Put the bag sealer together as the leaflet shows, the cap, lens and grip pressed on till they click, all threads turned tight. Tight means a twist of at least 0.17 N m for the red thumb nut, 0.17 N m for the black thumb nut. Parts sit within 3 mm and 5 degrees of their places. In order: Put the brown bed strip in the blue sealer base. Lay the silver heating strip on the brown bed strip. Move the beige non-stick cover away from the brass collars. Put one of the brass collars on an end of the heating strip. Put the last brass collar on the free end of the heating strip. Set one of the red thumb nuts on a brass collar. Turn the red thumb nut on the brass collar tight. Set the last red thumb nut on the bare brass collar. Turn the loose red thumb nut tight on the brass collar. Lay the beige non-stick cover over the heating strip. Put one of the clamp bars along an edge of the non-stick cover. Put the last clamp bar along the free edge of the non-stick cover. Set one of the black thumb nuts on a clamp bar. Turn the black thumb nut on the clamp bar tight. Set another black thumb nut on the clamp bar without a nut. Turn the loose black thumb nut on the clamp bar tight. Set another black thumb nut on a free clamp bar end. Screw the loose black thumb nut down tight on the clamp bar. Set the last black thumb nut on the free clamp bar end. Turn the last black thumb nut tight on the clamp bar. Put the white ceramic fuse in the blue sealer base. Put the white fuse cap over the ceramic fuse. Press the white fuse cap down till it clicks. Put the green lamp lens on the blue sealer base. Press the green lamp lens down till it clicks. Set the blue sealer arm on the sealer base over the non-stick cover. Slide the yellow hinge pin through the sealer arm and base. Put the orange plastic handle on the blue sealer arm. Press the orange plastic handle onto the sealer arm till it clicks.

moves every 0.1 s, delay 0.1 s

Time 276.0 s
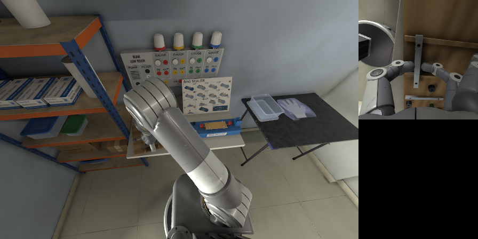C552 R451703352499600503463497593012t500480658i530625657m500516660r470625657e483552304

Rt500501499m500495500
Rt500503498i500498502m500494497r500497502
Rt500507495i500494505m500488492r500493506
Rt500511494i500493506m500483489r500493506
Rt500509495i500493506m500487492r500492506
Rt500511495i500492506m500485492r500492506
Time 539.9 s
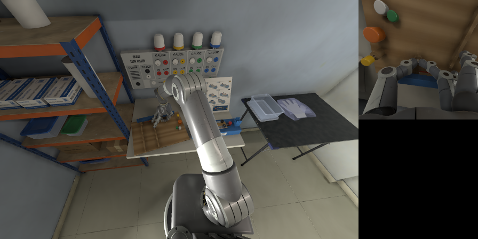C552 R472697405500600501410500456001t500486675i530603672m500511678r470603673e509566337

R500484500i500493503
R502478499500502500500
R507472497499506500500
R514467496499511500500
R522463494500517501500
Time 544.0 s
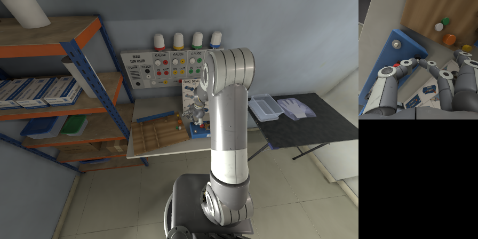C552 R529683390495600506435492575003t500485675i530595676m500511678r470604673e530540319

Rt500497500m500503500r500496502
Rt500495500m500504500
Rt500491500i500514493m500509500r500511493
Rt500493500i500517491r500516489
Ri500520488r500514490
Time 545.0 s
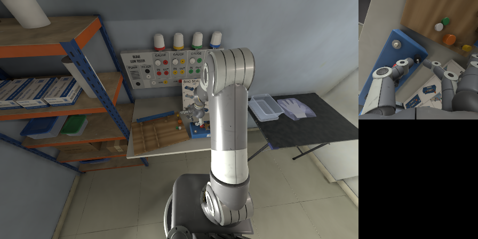C552 R529683390495600506435492575023t500476675i530623658m500522678r470623659e530540319

hold
Rr500501499
hold
hold
hold
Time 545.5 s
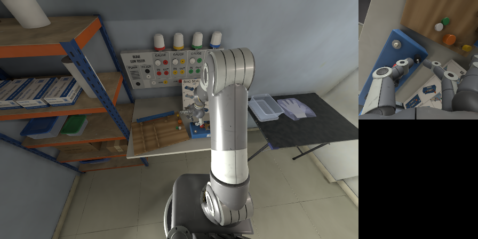C552 R529683390495600506435492575023t500476675i530624657m500522678r470624657e530540319

hold
hold
R500496500
R500493500
R498490500499503499500
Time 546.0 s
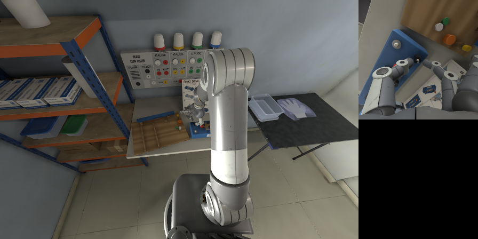C552 R529681390495600506435492575023t500476675i530624657m500522678r470624657e530540318

R494489500499507499500t500495501m500505500
R488491500499514500500
R483494499499520500500
R477500499499527499500t500498500
R472506499498532499500
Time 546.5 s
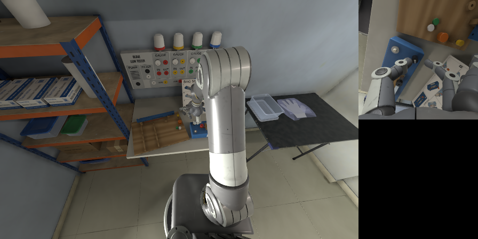C552 R523677390497600505457494590031t500472676i530624657m500527678r470624657e521539316

R470510500498534499500
R473512500498535499500e466514503
R475515499498535500500e467516504
R477518500498534501500
R482518500499530501500
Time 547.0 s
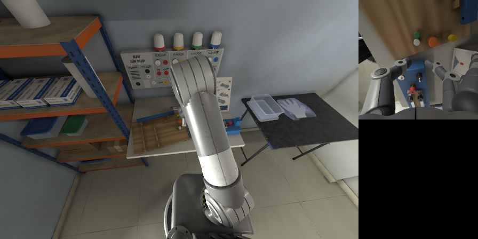C552 R508684389501600501522499597032t500471676i530624657m500527678r470624657e504547318

R487516500499524500500
R491512499500517500500
R494508500500511501500
R498503500500505501500
hold
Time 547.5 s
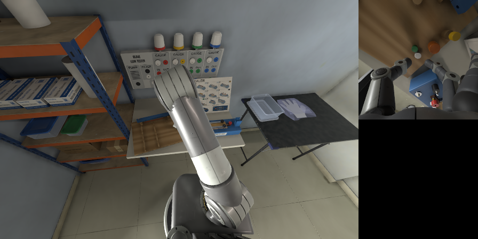C552 R502691389501600499556500583032t500471676i530624657m500527678r470624657e498552319

hold
R500503500
R500508500
R500513500
R500516500
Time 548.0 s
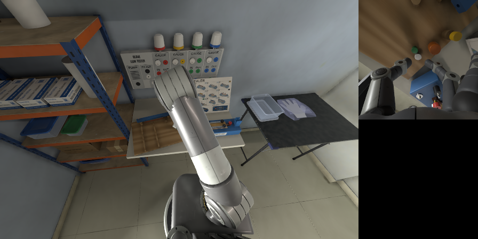C552 R502693389500600500556500583032t500471676i530624657m500527678r470624657e498554321

R500516500
R500514500
R500510500501500500500
R500505499
R500501499
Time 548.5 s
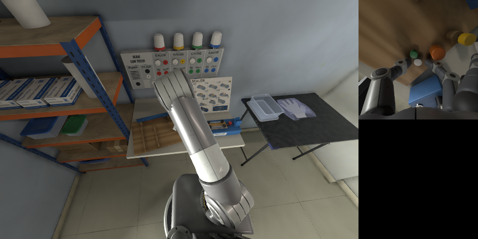C552 R502701389500600500556500583032t500471676i530624657m500527678r470624657e497557324

hold
hold
Rt500505500m500495500
hold
Rt500505500m500495500
Rt500505500m500495500
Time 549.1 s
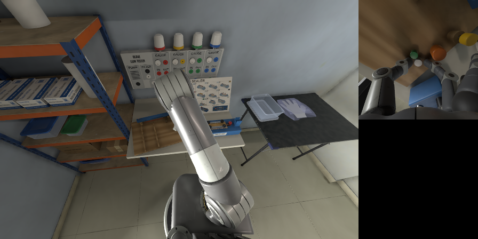C552 R501701389500600500556500583024t500475676i530624657m500522678r470624657e497557324

Rt500505500m500495500
Rt500503499i500499501m500495498r500499501
Rt500506497i500494505m500490496r500495504
Rt500509496i500493506m500485494r500493506
Ri500492506r500492506
Rt500509497i500492506r500492506
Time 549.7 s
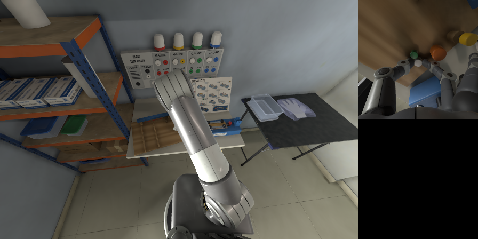C552 R501701389500600500556500583017t500479675i530619662m500519678r470619661e497557324

Ri500492506r500492506
Ri500492505r500492505
Ri500492505r500492505
Ri500492505r500492505
Ri500492505r500492505
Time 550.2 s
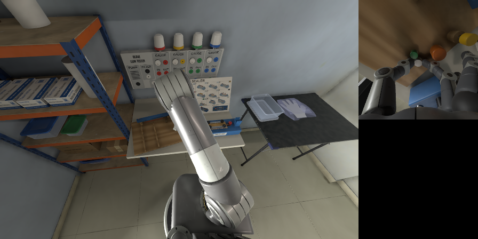C552 R502701389500600500556500583016t500479675i530607670m500519678r470607669e497557324

R501498500i500492505r500492504
R501494500i500493504r500491504
R503485500
R507475500
R512466500
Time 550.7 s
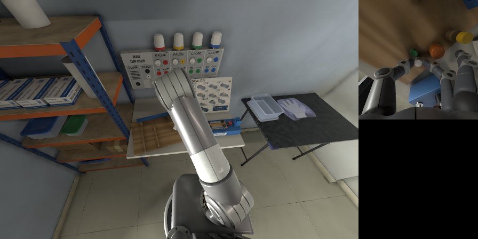C552 R503696389500600500556500583016t500479675i530597676m500519678r470596675e499553321

R517460500
R524461500
R532469500
R537479501
R537488501e514495500
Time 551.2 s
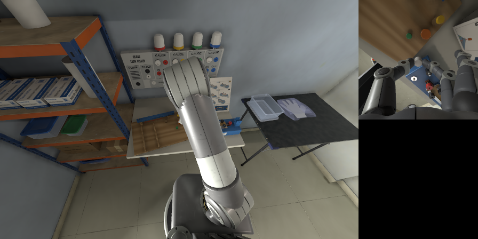C552 R516677389500600501556499583016t500479675i530597676m500519678r470595675e509543314

R531494501
R522498501
R513499501
R505500500
hold
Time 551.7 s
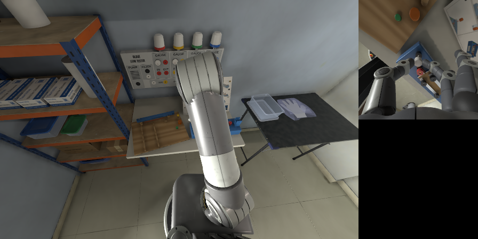C552 R528674390500600500556500583016t500479675i530597676m500519678r470595675e512542315

hold
hold
R501502500
R500504500
R500507500
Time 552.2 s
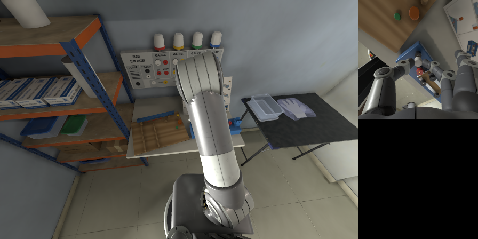C552 R529675390500600500556500583016t500479675i530597676m500519678r470595675e512542316

R501509500
R501509500
R500508500
R500507500
R500506500
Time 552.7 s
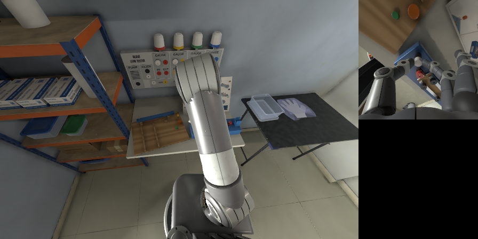C552 R529679390500600500556500583016t500479675i530597676m500519678r470595675e512544318

R500504500
R500502500
R500501500
hold
hold
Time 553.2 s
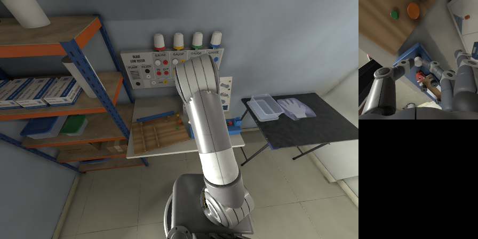C552 R529681390500600500556500583016t500479675i530597676m500519678r470595675e512545319

Rt500511496i500500499m500482493r500501500
R500501500t500520492i500502498m500469485r500504499
R500502500t500527488i500501499m500460478r500502499
R500504500500500499500i500499500r500499500
R500506500t500525488i500498501m500461479r500498501
R501507500t500524489i500498501m500463480r500498501
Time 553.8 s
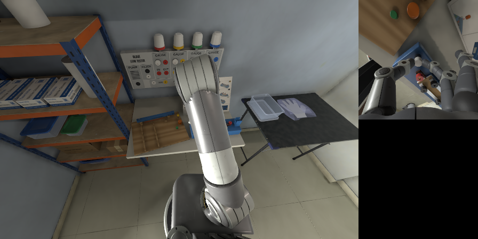C552 R529682390501600500556499583015t500480675i530597675m500518677r470596675e511545320

R501510500t500523489m500464481
R501513500
R500510501
R500506500t500525489i500499501m500463481
Rt500527487m500461478
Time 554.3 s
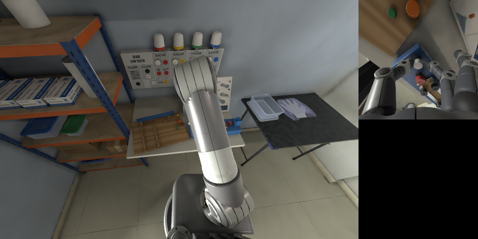C552 R529685390501600500555499583013t500481674i530595676m500517676r470595676e511547322

hold
hold
R500504500t500522490i500498500m500466483r500498501
R500502500t500517493i500497501m500474489r500497502
R500499500t500512496m500482493
R500497500t500508498i500500501m500487496r500499501
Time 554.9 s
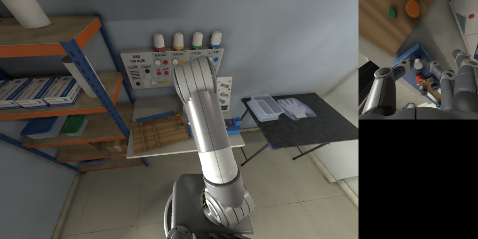C552 R529684390501600500555499583014t500480675i530592677m500518677r470593677e511546321

R500496500t500506498i500501500m500489496
R500496500t500506498i500501499m500492497r500501499
Rt500505499i500501499m500493498
Rt500502499i500505497m500497499r500505497
Ri500510495r500510495
